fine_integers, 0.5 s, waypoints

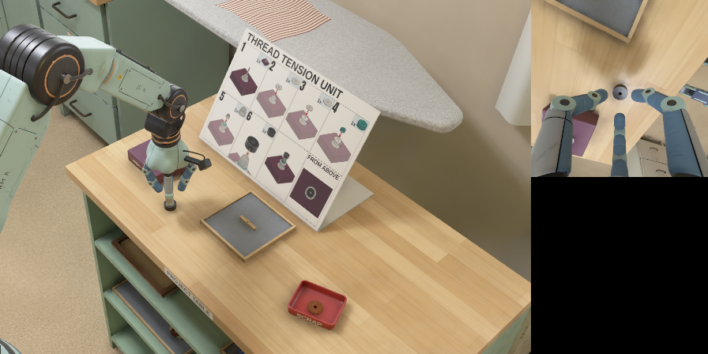R 494 27 53, 1 0 -100, -96 28 -1, 39, tips 0 -28 146, 24 14 146, -24 14 146. Camera -287 -783 1136, 60 42 -68, 61 -79 5
49374,2718,5303,-18858,25058,-105,3944,0,-2777,14626,2377,1424,14627,-2383,1408,14620

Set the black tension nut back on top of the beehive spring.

49212,2794,1738,-18868,25061,-97,3968,0,-2846,14634,2380,1437,14622,-2391,1419,14615
